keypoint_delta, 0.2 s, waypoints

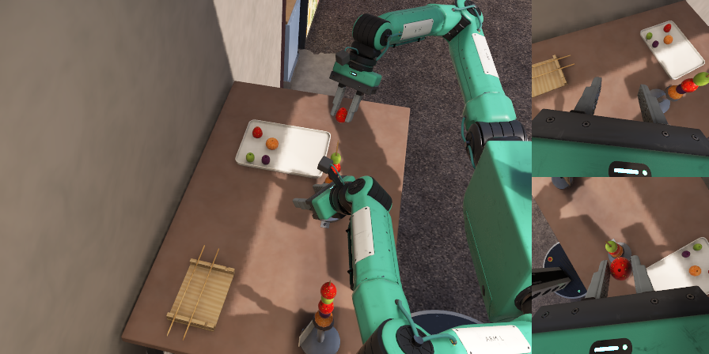R 191 910 1014, -29 87 -40, -82 0 57, 31. L 99 969 799, -50 65 57, 75 0 66, 53. Base. Camera 1228, 0 75 66, 100 0 0

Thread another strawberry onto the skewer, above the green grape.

R496501479496500503503500498 L500500500 B500500500
